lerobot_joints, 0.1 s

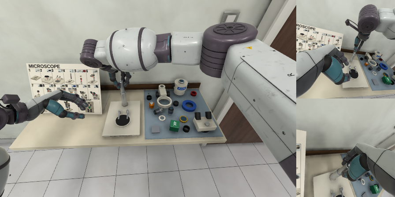R joints 123 6 -100 80 61 -98 117, 818 118 923, 1 0 -100, 73 -69 1, 15, tips 20 39 153, 35 76 155, 8 74 154. L joints 33 34 15 133 61 -81 48, 594 253 960, 11 -70 -70, -99 -15 0, 32, tips 21 -32 153, 33 -84 155, 9 -84 154. Torso joints 394. Base. Head -3 43. Camera 232 -4 1350, 73 -4 -68, -5 -100 0
{"right_j1.pos": 123.4, "right_j2.pos": 5.9, "right_j3.pos": -100.4, "right_j4.pos": 80.1, "right_j5.pos": 61.3, "right_j6.pos": -98.0, "right_j7.pos": 117.5, "right_grip.pos": 13, "right_thumb_x.pos": 20.5, "right_thumb_y.pos": 39.3, "right_thumb_z.pos": 153.0, "right_index_x.pos": 34.6, "right_index_y.pos": 75.7, "right_index_z.pos": 155.0, "right_middle_x.pos": 8.0, "right_middle_y.pos": 74.1, "right_middle_z.pos": 153.8, "left_j1.pos": 33.3, "left_j2.pos": 33.5, "left_j3.pos": 15.1, "left_j4.pos": 133.4, "left_j5.pos": 61.2, "left_j6.pos": -80.9, "left_j7.pos": 47.8, "left_grip.pos": 26, "left_thumb_x.pos": 20.9, "left_thumb_y.pos": -32.1, "left_thumb_z.pos": 153.1, "left_index_x.pos": 33.2, "left_index_y.pos": -83.9, "left_index_z.pos": 154.7, "left_middle_x.pos": 8.8, "left_middle_y.pos": -84.2, "left_middle_z.pos": 154.3, "t1.pos": 394.0, "forward.pos": 0.0, "left.pos": 0.0, "turn_left.pos": 0.0, "pan.pos": -3.0, "tilt.pos": 42.8}

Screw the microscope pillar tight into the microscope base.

{"right_j1.pos": 124.0, "right_j2.pos": 9.0, "right_j3.pos": -101.0, "right_j4.pos": 84.5, "right_j5.pos": 58.9, "right_j6.pos": -91.6, "right_j7.pos": 108.9, "right_grip.pos": 13, "right_thumb_x.pos": 20.2, "right_thumb_y.pos": 39.3, "right_thumb_z.pos": 152.7, "right_index_x.pos": 34.0, "right_index_y.pos": 76.0, "right_index_z.pos": 154.7, "right_middle_x.pos": 8.1, "right_middle_y.pos": 74.7, "right_middle_z.pos": 153.7, "left_j1.pos": 33.2, "left_j2.pos": 33.5, "left_j3.pos": 15.1, "left_j4.pos": 133.5, "left_j5.pos": 61.1, "left_j6.pos": -80.9, "left_j7.pos": 47.8, "left_grip.pos": 27, "left_thumb_x.pos": 21.0, "left_thumb_y.pos": -32.1, "left_thumb_z.pos": 152.7, "left_index_x.pos": 33.2, "left_index_y.pos": -84.2, "left_index_z.pos": 154.8, "left_middle_x.pos": 8.8, "left_middle_y.pos": -84.4, "left_middle_z.pos": 153.7, "t1.pos": 394.8, "forward.pos": -0.1, "left.pos": 0.1, "turn_left.pos": 0.0, "pan.pos": -2.9, "tilt.pos": 42.8}
